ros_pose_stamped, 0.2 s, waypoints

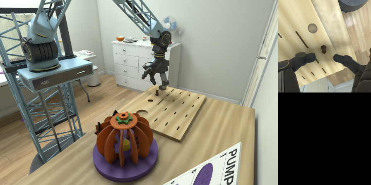R 534 424 77, -4 2 -100, -93 37 5, 47, tips 0 -36 158, 30 124 157, 0 34 161, -30 124 157. Camera 1031 -283 475, -60 66 -46, 74 67 -1
pose: {position: {x: 0.5335, y: 0.4236, z: 0.0766}, orientation: {x: 0.563, y: -0.826, z: -0.023, w: 0.012}}
gripper: {position: 0.0466}
thumb: {thumb_x: 0.0000, thumb_y: -0.0361, thumb_z: 0.1579}
index: {index_x: 0.0303, index_y: 0.1243, index_z: 0.1567}
middle: {middle_x: 0.0000, middle_y: 0.0338, middle_z: 0.1606}
ring: {ring_x: -0.0303, ring_y: 0.1244, ring_z: 0.1568}

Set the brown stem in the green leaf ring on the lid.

pose: {position: {x: 0.5332, y: 0.4234, z: 0.0611}, orientation: {x: 0.563, y: -0.826, z: -0.022, w: 0.012}}
gripper: {position: 0.0389}
thumb: {thumb_x: 0.0000, thumb_y: -0.0321, thumb_z: 0.1579}
index: {index_x: 0.0303, index_y: 0.1241, index_z: 0.1571}
middle: {middle_x: 0.0000, middle_y: 0.0292, middle_z: 0.1600}
ring: {ring_x: -0.0303, ring_y: 0.1243, ring_z: 0.1568}
